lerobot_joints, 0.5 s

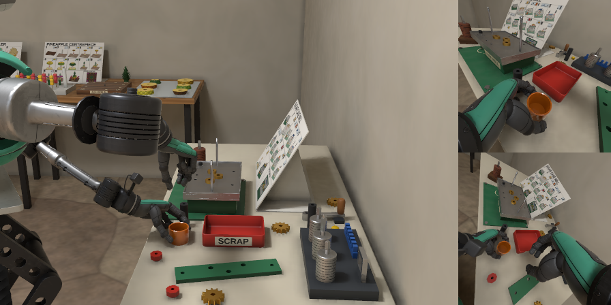R joints 95 60 -106 130 47 -59 67, 424 -120 214, 0 1 -100, 96 29 0, 22, tips 15 28 125, 23 65 125, 6 65 125, -10 40 66, -21 39 59. L joints 33 27 -78 94 -21 -52 139, 462 -37 26, 34 -63 -70, -88 -47 0, 58, tips 15 -10 125, 24 -83 125, 7 -83 125, -10 -40 66, -21 -39 60. Torso joints 338. Base. Camera -63 -1184 692, 49 81 -33, 86 -52 0
{"right_j1.pos": 94.6, "right_j2.pos": 59.8, "right_j3.pos": -106.2, "right_j4.pos": 129.6, "right_j5.pos": 47.2, "right_j6.pos": -58.9, "right_j7.pos": 66.9, "right_grip.pos": 23, "right_thumb_x.pos": 15.5, "right_thumb_y.pos": 28.0, "right_thumb_z.pos": 124.8, "right_index_x.pos": 23.3, "right_index_y.pos": 65.4, "right_index_z.pos": 124.9, "right_middle_x.pos": 6.2, "right_middle_y.pos": 65.0, "right_middle_z.pos": 125.2, "right_ring_x.pos": -9.6, "right_ring_y.pos": 40.3, "right_ring_z.pos": 66.0, "right_little_x.pos": -21.2, "right_little_y.pos": 39.2, "right_little_z.pos": 59.3, "left_j1.pos": 32.9, "left_j2.pos": 27.4, "left_j3.pos": -78.5, "left_j4.pos": 94.5, "left_j5.pos": -20.6, "left_j6.pos": -51.9, "left_j7.pos": 139.3, "left_grip.pos": 61, "left_thumb_x.pos": 15.1, "left_thumb_y.pos": -9.7, "left_thumb_z.pos": 124.5, "left_index_x.pos": 23.7, "left_index_y.pos": -83.0, "left_index_z.pos": 125.5, "left_middle_x.pos": 6.5, "left_middle_y.pos": -82.6, "left_middle_z.pos": 125.2, "left_ring_x.pos": -9.8, "left_ring_y.pos": -39.8, "left_ring_z.pos": 66.2, "left_little_x.pos": -21.4, "left_little_y.pos": -39.3, "left_little_z.pos": 59.8, "t1.pos": 338.0, "forward.pos": 0.0, "left.pos": 0.0, "turn_left.pos": 0.0}

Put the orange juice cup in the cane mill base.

{"right_j1.pos": 94.6, "right_j2.pos": 59.7, "right_j3.pos": -106.2, "right_j4.pos": 129.6, "right_j5.pos": 47.2, "right_j6.pos": -58.9, "right_j7.pos": 66.9, "right_grip.pos": 23, "right_thumb_x.pos": 15.7, "right_thumb_y.pos": 27.4, "right_thumb_z.pos": 124.1, "right_index_x.pos": 23.3, "right_index_y.pos": 65.4, "right_index_z.pos": 124.9, "right_middle_x.pos": 6.2, "right_middle_y.pos": 64.3, "right_middle_z.pos": 125.5, "right_ring_x.pos": -9.7, "right_ring_y.pos": 40.4, "right_ring_z.pos": 66.2, "right_little_x.pos": -21.0, "right_little_y.pos": 39.2, "right_little_z.pos": 59.3, "left_j1.pos": 32.9, "left_j2.pos": 27.4, "left_j3.pos": -78.5, "left_j4.pos": 94.5, "left_j5.pos": -20.6, "left_j6.pos": -51.9, "left_j7.pos": 139.3, "left_grip.pos": 37, "left_thumb_x.pos": 15.1, "left_thumb_y.pos": -19.3, "left_thumb_z.pos": 124.1, "left_index_x.pos": 23.3, "left_index_y.pos": -75.9, "left_index_z.pos": 125.0, "left_middle_x.pos": 6.5, "left_middle_y.pos": -75.4, "left_middle_z.pos": 124.9, "left_ring_x.pos": -9.8, "left_ring_y.pos": -40.2, "left_ring_z.pos": 65.1, "left_little_x.pos": -21.0, "left_little_y.pos": -39.6, "left_little_z.pos": 59.5, "t1.pos": 338.0, "forward.pos": -0.1, "left.pos": -0.2, "turn_left.pos": 0.0}
